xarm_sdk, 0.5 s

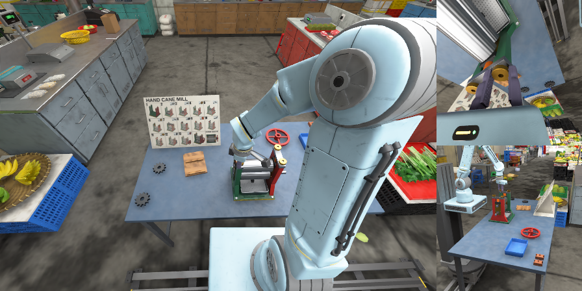R 377 101 249, 0 0 -100, -92 39 0, 27. Base. Head 0 49. Camera 18 184 779, 65 0 -76, 0 -100 0
arm.set_servo_cartesian([377.2, 101.0, 248.5, -180.0, -0.2, -112.8])
arm.set_gripper_position(320)
base.move(0.0, 0.0, 0.0)
head.move(-0.1, 49.3)

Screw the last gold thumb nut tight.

arm.set_servo_cartesian([388.9, 110.4, 249.4, -179.8, 0.5, -173.7])
arm.set_gripper_position(215)
base.move(-0.1, 0.0, 0.0)
